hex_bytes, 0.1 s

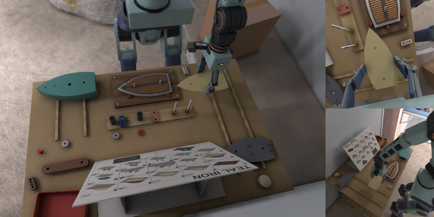R 210 651 463, 1 100 -1, -20 1 98, 91. Base. Camera 747, 7 89 46, 100 -7 0

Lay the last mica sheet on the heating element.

92487B7DF8008008005E5800800800
